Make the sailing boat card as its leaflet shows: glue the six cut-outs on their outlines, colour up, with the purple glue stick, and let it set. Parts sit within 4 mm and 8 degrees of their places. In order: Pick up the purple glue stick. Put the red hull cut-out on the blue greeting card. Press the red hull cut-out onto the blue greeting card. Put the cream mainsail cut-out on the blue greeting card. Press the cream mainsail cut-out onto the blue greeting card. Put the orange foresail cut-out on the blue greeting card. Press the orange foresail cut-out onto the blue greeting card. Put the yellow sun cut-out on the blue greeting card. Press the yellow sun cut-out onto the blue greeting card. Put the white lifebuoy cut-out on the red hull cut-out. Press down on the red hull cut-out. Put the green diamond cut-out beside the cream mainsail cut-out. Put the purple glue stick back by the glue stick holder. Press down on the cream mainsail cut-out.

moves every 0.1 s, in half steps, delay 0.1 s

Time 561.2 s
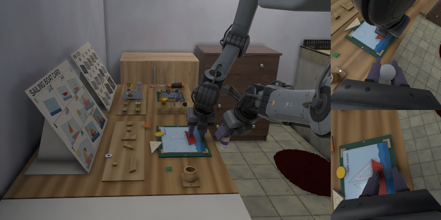C520 R528623512493586550600504507036e569544561 L546606475471577556588500547029e568539357

hold
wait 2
Re494498504
R501504498 L499498497
R501494498 L500494482500498500500
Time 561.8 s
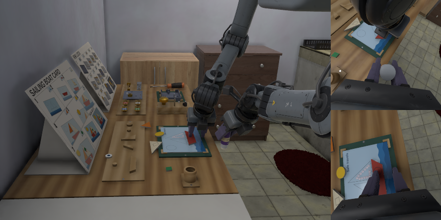C520 R528623511493586550600504507036e568544561 L546606475471577556588500547029e568539357

R499484497498498499500 L502490465500494500500
R487480494497484501500 L503498463500494500500
R472482488497466501500 L503508472500496500500
R461486485497448501500 L500506487
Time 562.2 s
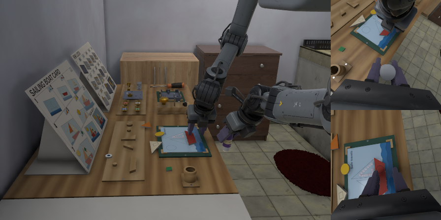C520 R526619510486587547598504520037e565542564 L546606468469577555587500550029e570536352

R458490481496436500500 L498502495
R459492479496430500500
R460494478494428499500
R462496477494428499500
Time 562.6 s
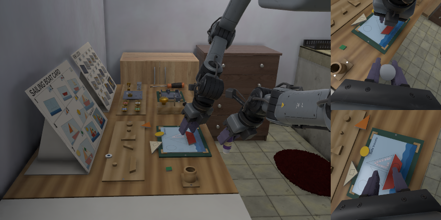C520 R516617505465589531575506566037e551535570 L546606467468577555587500550029e570536351

R466498479495428497500 L500500500
R466498479495430497500e400426513
R469500478496430496500
R472500479496428496500
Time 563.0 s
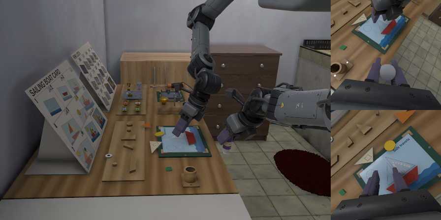C520 R509617500456590505529508595037e529519573 L546606467468577555587500550029e570536351

R474500480496428494500
R474500480498428495500
R475502479498428495500
R475502479498428495500e479466501
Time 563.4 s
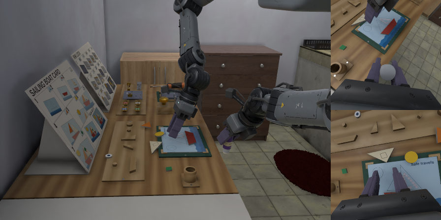C520 R502617495466591478467510594037e518506573 L546606467469577555587500550029e570536351

R475502479499428493500e487476503
R476504481499428493500e480478490
R476504481501430494500e466474474
R476506481501428494500e465482467
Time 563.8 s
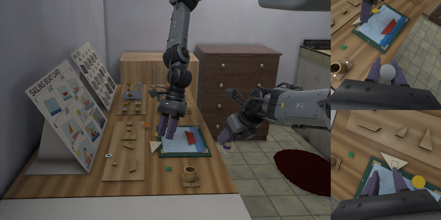C520 R497618492483593466428512568037e513501571 L546606467468577555587500550029e570536351

R475508483503428495500e471494463
R476510486502438496500
R477510484502448496500
R479514487502464496500
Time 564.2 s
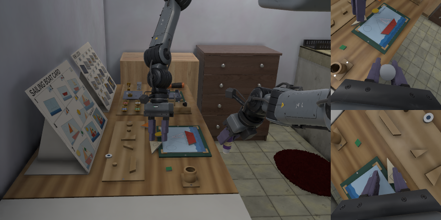C520 R492620488504593464405514527037e506499561 L546606467468577555587500550029e570536351

R480516490501480498500
R491512496500490500500
R498504499
hold
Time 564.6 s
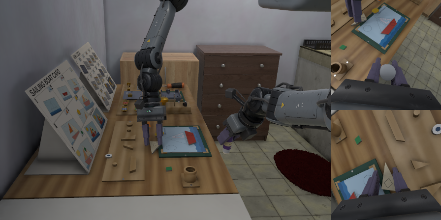C520 R489622487508593465403515517037e504500556 L546606467469578555587500550029e570536351

hold
hold
R500504500495502502500
R502506501487504503500
R501508503484504501500
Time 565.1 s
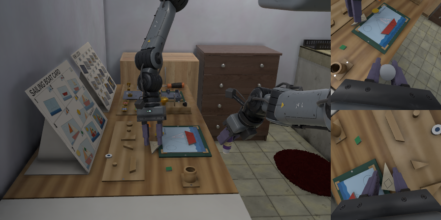C520 R489623487507592462403514517037e506501559 L546606467469578555587500550029e570536351

R499508502488502501500
R500510500
R498510499
hold
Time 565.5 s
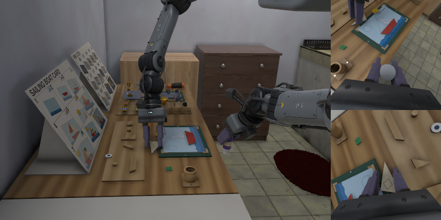C520 R489625487506590456403515518037e507503560 L546606467469578555587500550029e570536351

hold
R502500501500500500497
hold
hold
hold
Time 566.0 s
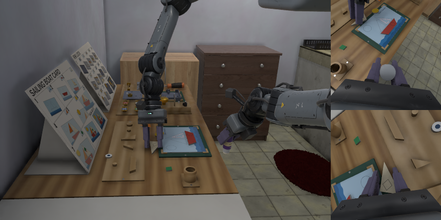C520 R489625487505590456403515518034e507503560 L546606467469578555587500550029e570536351

R500500500500500500497
hold
R500500500500500500497
hold
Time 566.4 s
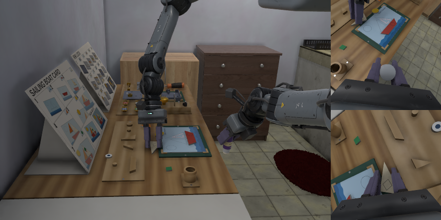C520 R489625487505590456403515518029e507503560 L546606467469577555587500550029e570536351

R500500500500500500497
hold
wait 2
R500490500
R502478501500502500500
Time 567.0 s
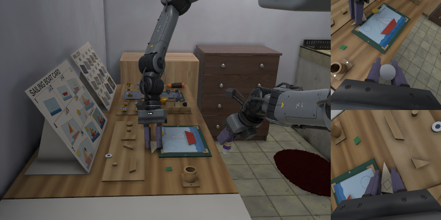C520 R489624487505590456403515518028e507503560 L546606467469578555587500550029e570536351

R508468511501512503500
R516464521499526506500
R524470532498542508500
R530478538499556511500
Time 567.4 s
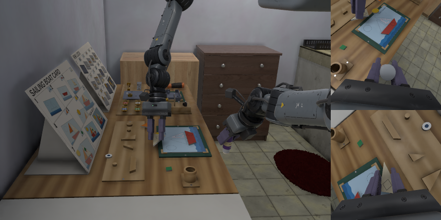C520 R493617492493590456407511536028e513500572 L546606467469577555587500550029e570536351

R531486540501562512500
R530494542503562513500e549512545
R529500541503562513500
R530504544505560512500
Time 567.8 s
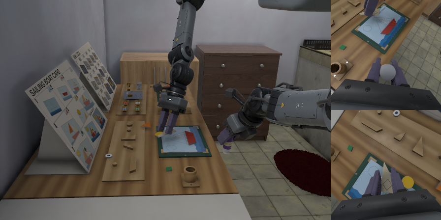C520 R499615501466588467434503575028e525503582 L546606467469577555587500550029e570536351

R530512542507552508500
R527516536505542507500
R521520526504528506500
R516520517501514503500
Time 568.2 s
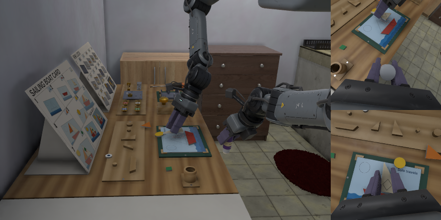C520 R506619509454587484462497592028e531509583 L546606467469578555587500550029e570536351

R507512508500506500500
R501504503
hold
hold
R498506499501500503500
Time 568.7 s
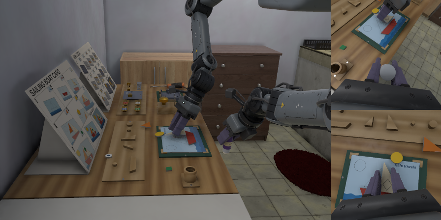C520 R507620510453587485464496593028e531510583 L546606467469578555587500550029e570536351

R498512499
R500514500
R499512502
R500506500
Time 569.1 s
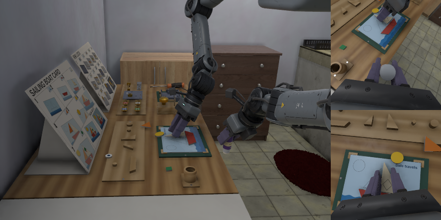C520 R506623510452587486464496593028e531512581 L546606467469578555587500550029e570536351

R501502498500500500507
hold
hold
R500500500
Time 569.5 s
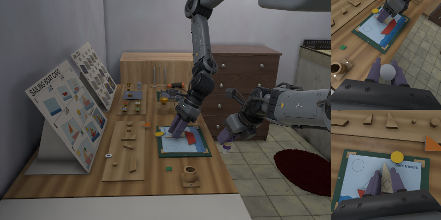C520 R506623510452587486464496593028e531512581 L546606467469577555587500550029e570536351

hold
hold
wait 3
R500492500
R504488497
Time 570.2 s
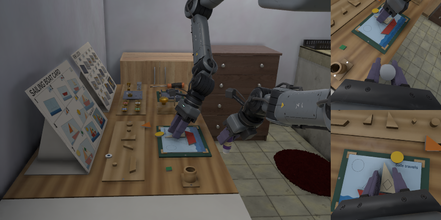C520 R506623510452587486464496593035e531512582 L546606467469578555587500550029e570536351

R517492484
R529498472
R521504479
R507508495
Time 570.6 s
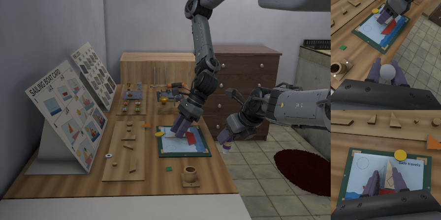C520 R510622506452587486464496593035e531514580 L546606467469578555587500550029e570536351

R499508502
R500508500
hold
hold
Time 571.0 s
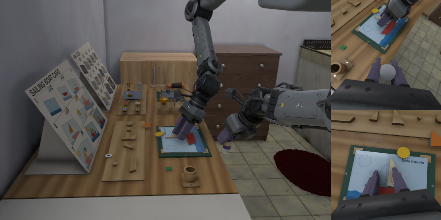C520 R510623506452587486464495593035e531514579 L546606467469577555587500550029e570536351

R501494498 L487488513
R497484501498500499508 L469478531500498500500
R477476520499496502500 L447476552498498499500
R458474539501490503500 L432482569496496498500
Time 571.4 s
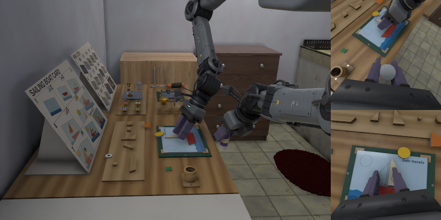C520 R509620507452586485463496593035e532512582 L540602473468578554586500551029e566538356

R435478559502484505500e519454543 L420490581496496498500
R420484572502480510500 L415500585496496498500
R415496576502478510500 L415512585
R414502573500478509500 L419522582499496497500e468520600
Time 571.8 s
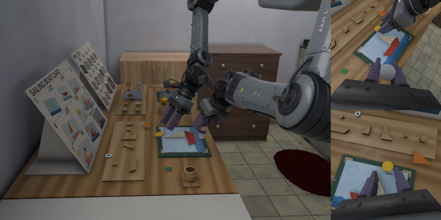C520 R493617522449584480451491587043e535502590 L522603492467579551585500553029e556544376

R426510564500482509500 L427534571497496496500e474514592
R443516552501486507500 L442544558e475506581
R460520536500490504500 L461544538e483500556
R476518521 L478538522
